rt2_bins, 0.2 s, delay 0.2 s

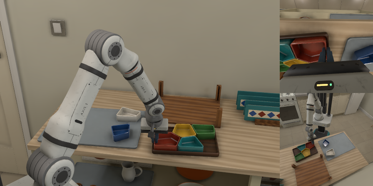R 579 69 40, 23 20 -95, -67 74 0, 4. Camera -283 -778 888, 60 66 -46, 73 -68 -1

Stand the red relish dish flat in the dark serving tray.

0 128 128 128 128 128 128 205
